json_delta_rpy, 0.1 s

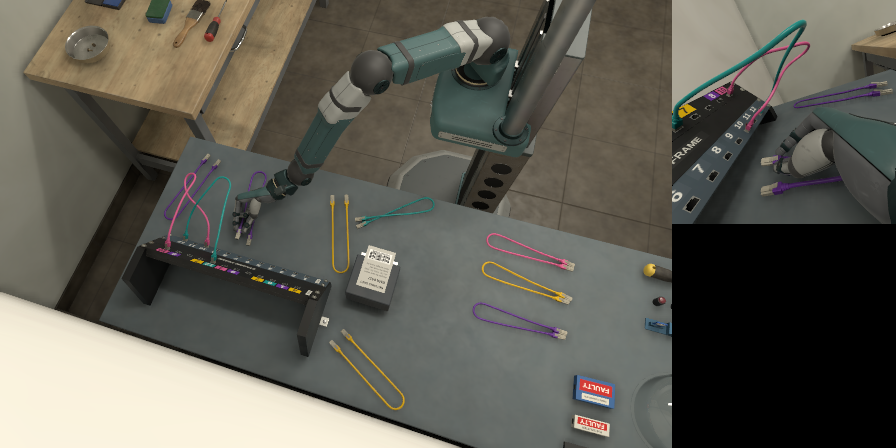R 586 568 875, 9 90 -42, 99 -11 -3, 0, tips 8 37 125, 16 58 127, 7 45 63. Base. Camera 117 934 2090, 16 -35 -93, -95 -30 -5

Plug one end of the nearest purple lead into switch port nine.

{"arm": {"rotation": {"roll": 0.1, "pitch": 0.1, "yaw": -0.1}}}
